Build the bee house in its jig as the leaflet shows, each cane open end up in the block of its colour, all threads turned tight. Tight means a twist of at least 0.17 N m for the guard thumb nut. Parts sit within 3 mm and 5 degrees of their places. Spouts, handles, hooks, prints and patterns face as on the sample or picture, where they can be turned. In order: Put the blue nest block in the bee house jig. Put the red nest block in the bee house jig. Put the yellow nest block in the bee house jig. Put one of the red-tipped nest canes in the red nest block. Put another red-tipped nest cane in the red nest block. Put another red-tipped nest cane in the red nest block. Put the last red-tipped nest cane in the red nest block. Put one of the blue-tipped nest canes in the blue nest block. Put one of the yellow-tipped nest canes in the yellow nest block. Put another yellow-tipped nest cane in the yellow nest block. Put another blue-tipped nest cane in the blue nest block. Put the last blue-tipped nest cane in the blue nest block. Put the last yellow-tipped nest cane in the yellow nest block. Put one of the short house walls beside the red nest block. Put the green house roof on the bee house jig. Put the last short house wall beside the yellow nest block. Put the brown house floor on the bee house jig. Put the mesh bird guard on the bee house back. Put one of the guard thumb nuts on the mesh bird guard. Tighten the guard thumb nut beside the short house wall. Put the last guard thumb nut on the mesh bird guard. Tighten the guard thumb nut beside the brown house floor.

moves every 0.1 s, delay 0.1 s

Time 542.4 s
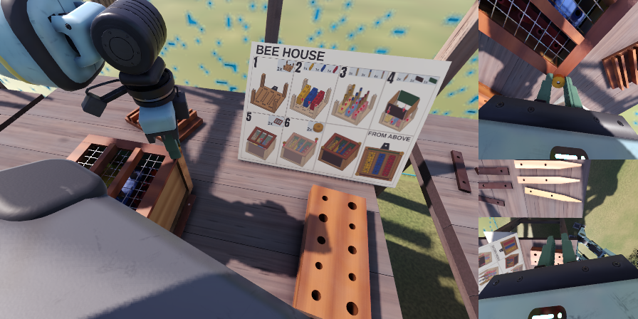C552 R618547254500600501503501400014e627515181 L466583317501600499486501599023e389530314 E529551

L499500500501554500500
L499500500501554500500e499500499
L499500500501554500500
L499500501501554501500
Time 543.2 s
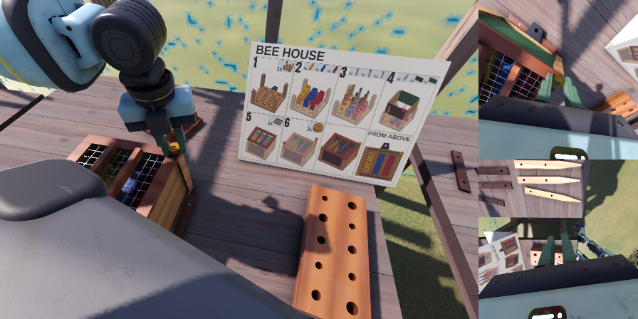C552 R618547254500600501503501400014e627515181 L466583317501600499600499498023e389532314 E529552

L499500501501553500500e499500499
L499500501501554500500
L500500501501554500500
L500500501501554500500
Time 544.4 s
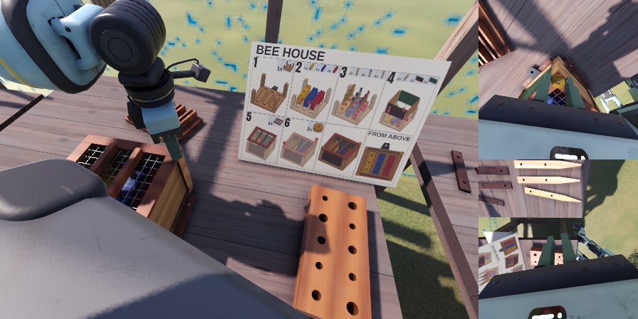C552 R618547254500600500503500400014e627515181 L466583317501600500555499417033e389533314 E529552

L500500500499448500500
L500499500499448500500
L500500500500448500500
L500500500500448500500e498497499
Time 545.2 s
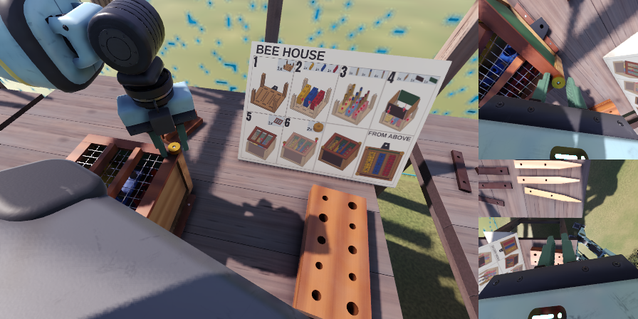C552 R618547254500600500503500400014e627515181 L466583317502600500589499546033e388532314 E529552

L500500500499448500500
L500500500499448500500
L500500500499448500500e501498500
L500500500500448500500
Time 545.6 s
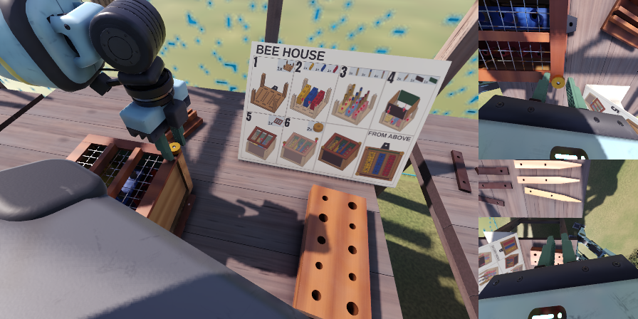C552 R618547254500600500503500400014e627515181 L466583317501600499521500598033e389531314 E529552

L500500500500451500500
L500501500500469500500
L500500500
hold
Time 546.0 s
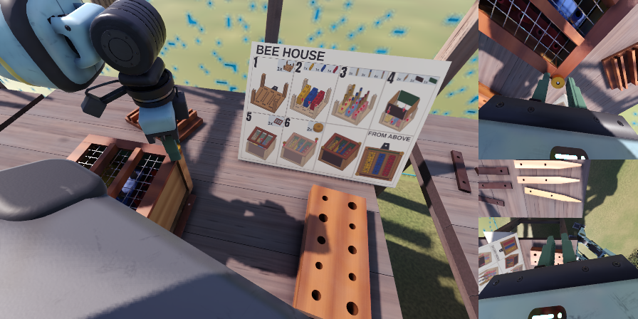C552 R618547254500600500503500400014e627515181 L466583317501600500474500597033e389531314 E529552

hold
L500500500500522500485e499497499
L500500500500543500500
L500500500500551500500
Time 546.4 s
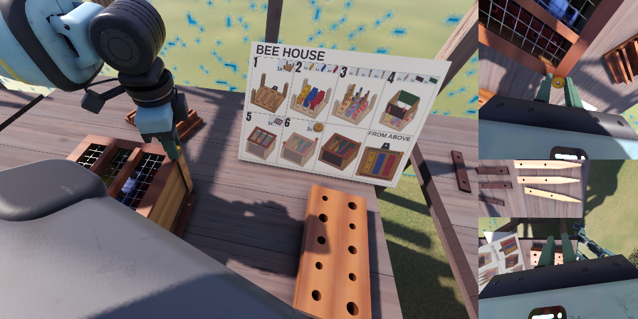C552 R618547254500600500503500400014e627515181 L466583317501600500496500600024e389530314 E529552

L500500500500552500500
L500500500501553500500e501500500
L500500500501551500500
L500500500501538500500
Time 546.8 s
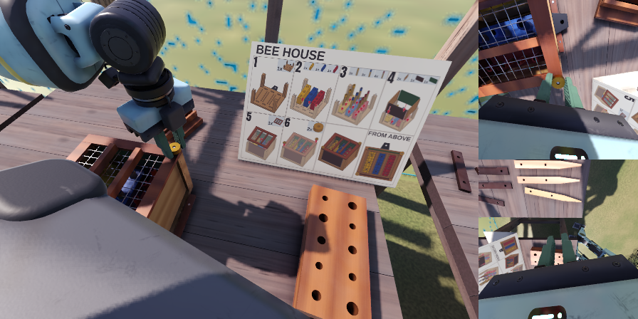C552 R618547254500600501503501400014e627515181 L466583317501600499568500574024e389531314 E529552

L500500500500524500500
L500500500500519500500
L500500500500517500500
L499500500500517500500
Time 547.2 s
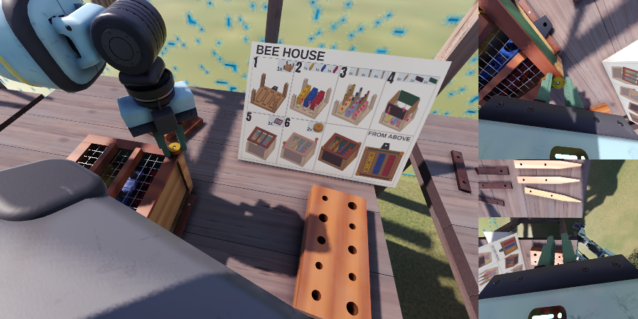C552 R618547254500600500503500400014e627515181 L466583317501600499590499543024e389532314 E529552

L499500500501519500500
L499500500501532501500e501497500
L499500499500545501500
L499500499500550501500
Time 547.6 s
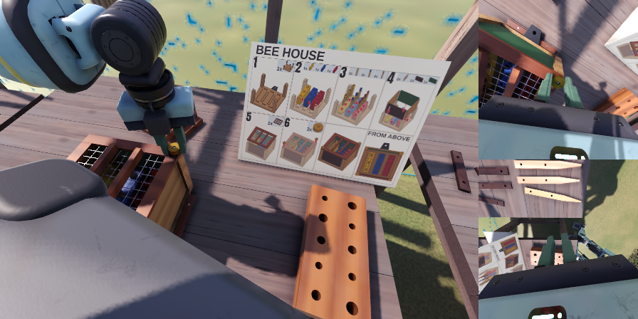C552 R618547254500600501503501400014e627515181 L466584318501600500600499494024e389532314 E529551

L499500499500552500500
L499500500500552500500e499500499
L499500500500552501500
L499500500501552501500
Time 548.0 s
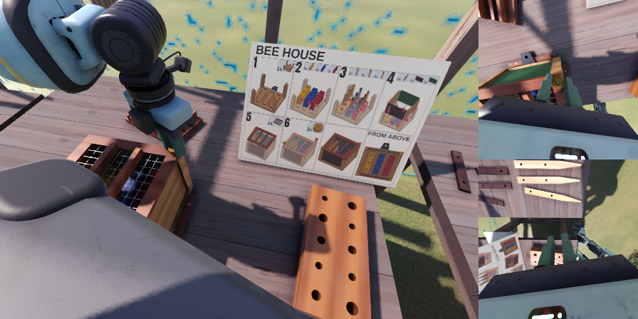C552 R618547254500600500503500400014e627515181 L466583317501600500567499426024e389533314 E529552

L499500500501549500500
L499500500500531500500
hold
L500500500500497500500
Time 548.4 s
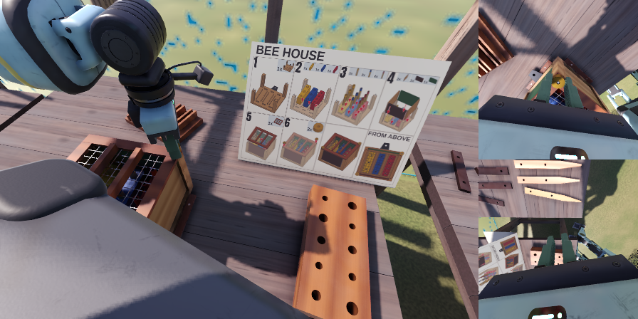C552 R618547254500600501503501400014e627515181 L466583317501600500527500404024e389534314 E529552

hold
hold
hold
hold
L500500500500477500510
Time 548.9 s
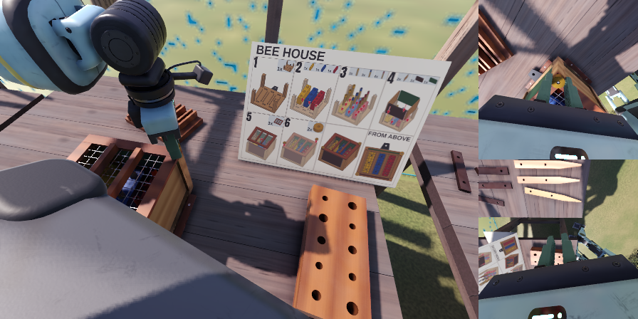C552 R618547254500600500503500400014e627515181 L466583317501600500530500405024e389534314 E529552

L500500500500455500500
L500500500500447499500e500498499
L500500500500451499500
L500500500500469500500
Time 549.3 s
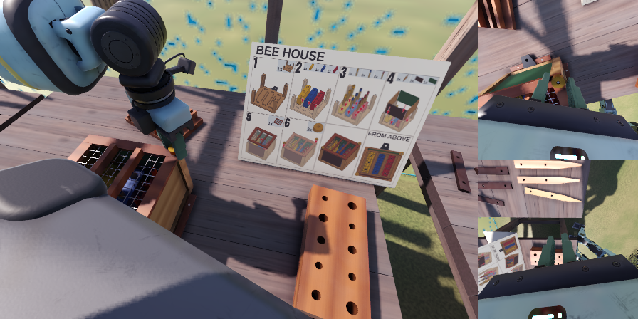C552 R618548255500600501503501400014e627515181 L466584318502600501585499447034e389534314 E529551

L500500500499489500500
hold
L500500500500500500500
hold
L500500500500501500467
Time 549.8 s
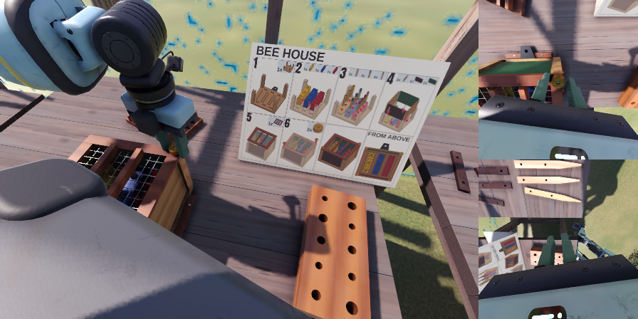C552 R618548255500600500503500400014e627515181 L466584317501600500590499456034e389534314 E529552

L500500500500507500500
L500500500500512500500
L500500500500509500500
hold
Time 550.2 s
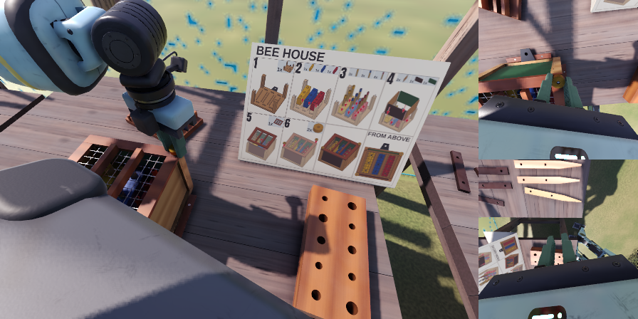C552 R618548255500600500503500400014e627515181 L466584317501600500585499447023e389534314 E529552

hold
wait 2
L500500500500501500513
hold
hold
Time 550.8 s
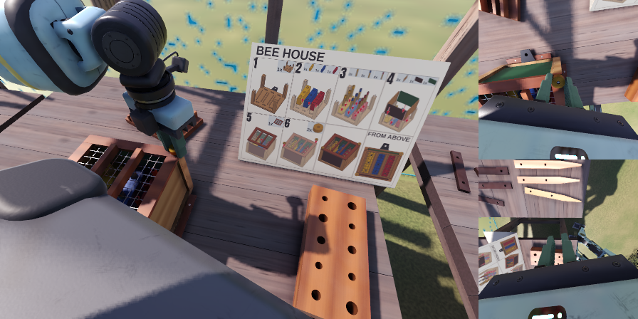C552 R618548255500600500503500400014e627515181 L466584317501600500584499445036e389534314 E529552

hold
L499493502
L497481505
L493475511499498500500
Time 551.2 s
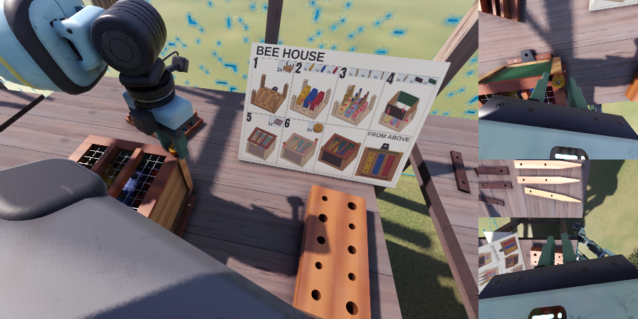C552 R618548255500600500503500400014e627515181 L466582318501600500584499445036e389533314 E529552

L488477518498496500500
L488483518496492500500
L492491511493487500500e498495497
L496496506492485500500
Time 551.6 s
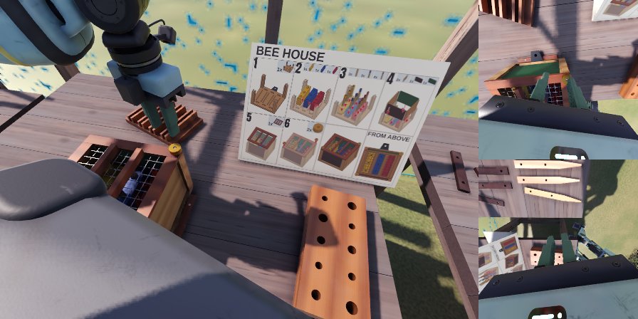C552 R618548255500600500503500400014e627515181 L462573325502600495588496453036e387532312 E529551

L497497505492484500500
L496497505491484500500
L496497506491484500500
L496497506492484500500
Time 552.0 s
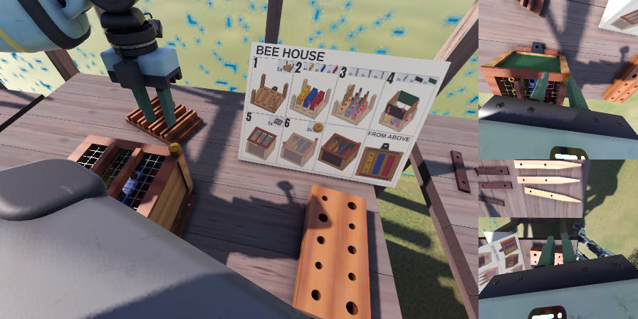C552 R618547254500600501503501400014e627515181 L460571327504598483597492477036e386532312 E529552

L495497507492484500500
L494497508491484500500
L494497510491484500500
L494497511492484500500
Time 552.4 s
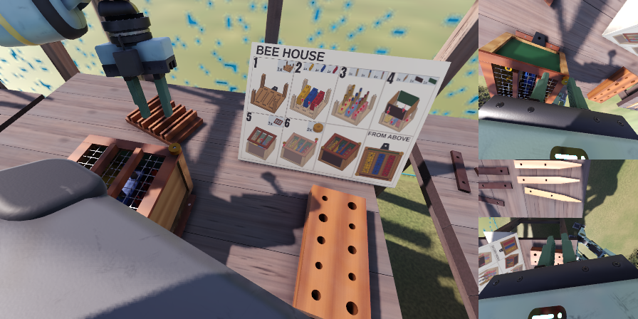C552 R618547254500600501503501400014e627515181 L458570330509596473600490499036e385532312 E529552

L493497512492484500500
L493497512491484500500
L493497513491484500500
L493496513492484500500
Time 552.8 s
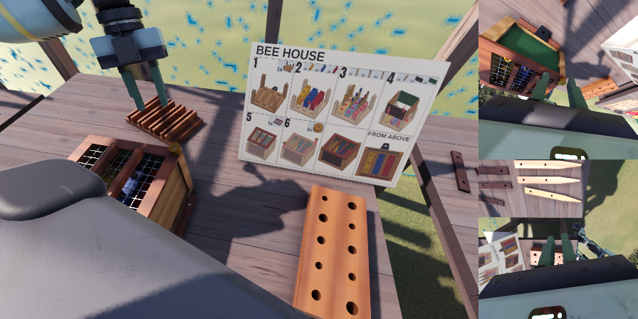C552 R618547254500600501503501400014e627515181 L455569335517592464597492525036e385533311 E529552

L493496513492484500500
L493496513492485500500e500498499
L493497513491484500500e501496500
L494497513491484500500e500499500
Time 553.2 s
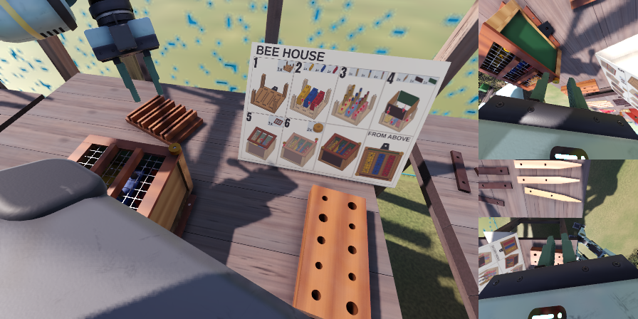C552 R618547254500600501503501400014e627515181 L452567342527586457586498550036e384533311 E529551

L494497513492484500500
L493496514492484501500
L493496514491484501500
L494496514491484500500
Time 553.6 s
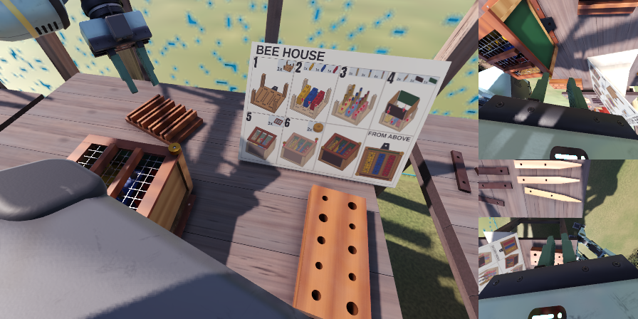C552 R618547254500600501503501400014e627515181 L449565347538580454571506570036e385534311 E529552

L494497514492484500500
L493497514492484500500
L493496514492484500500
L493496515492484500500
